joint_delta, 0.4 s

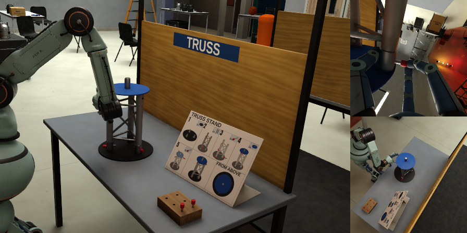R joints 33 36 124 84 93 116, 411 5 1005, 44 90 -5, -87 44 24, 38, tips 0 -71 146, 7 -1 144, -3 1 143. Torso joints 258. Base. Camera -548 -1309 1484, 70 63 -33, 68 -73 6

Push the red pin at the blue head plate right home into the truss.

R501497501504497503498t500501503i499498498m498499498 B500500500
